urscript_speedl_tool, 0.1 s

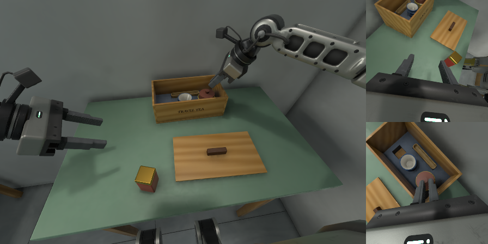R 108 295 445, -44 86 26, 36 -10 93, 10. L -204 277 210, 65 68 34, 44 2 -90, 64. Base. Head -9 49. Camera 416, 0 75 66, 100 0 0

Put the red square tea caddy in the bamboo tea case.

speedl(in_tool([-0.087, 0.011, -0.096, -0.35, 0.26, 0.56]), a=5) # right
rq_move(232) # right
speedl(in_tool([0.046, 0.115, 0.065, -0.54, -0.01, 0.46]), a=5) # left
rq_move(107) # left
set_base([0.000, 0.000, 0.00])
set_head([0.00, 0.00])
